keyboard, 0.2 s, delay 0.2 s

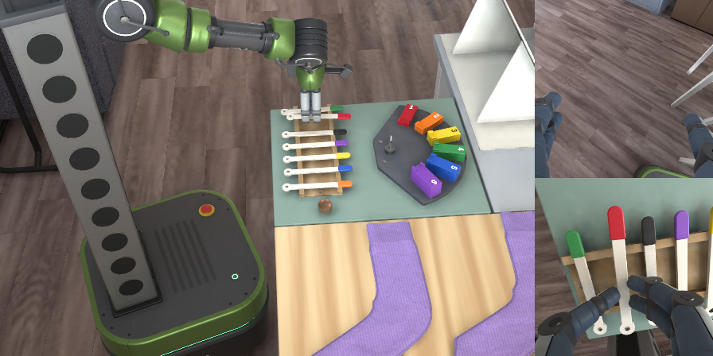R 27 961 1133, 0 100 -4, -6 -4 -100, 7, tips 0 -12 144, 12 11 146, -12 11 146. L -242 789 1700, 60 71 36, 51 0 -86, 126, tips 0 75 145, 12 -74 147, -12 -74 147. Base. Camera 1780, -5 71 70, 100 7 0

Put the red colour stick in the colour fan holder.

R> d29 r2 s24 e8 x7
